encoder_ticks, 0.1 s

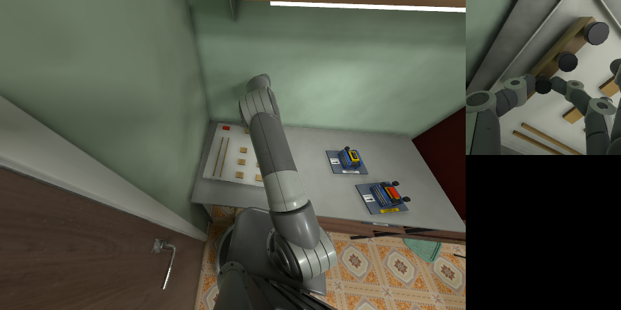R joints -34 61 -32 66 10 74 117, 718 197 90, -3 -3 -100, -73 -68 4, 17, tips 0 -22 175, 30 95 175, 0 19 177, -30 95 175. Torso joints 830. Base. Camera 7 173 834, 52 13 -85, 24 -97 0
1658,2740,1679,2802,2159,2894,3382,17,0,-22,175,30,95,175,0,19,177,-30,95,175,830,0,0,2048

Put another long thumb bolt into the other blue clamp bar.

1657,2731,1676,2803,2153,2902,3380,3,0,0,166,30,95,175,0,-15,160,-30,95,175,830,0,0,2048
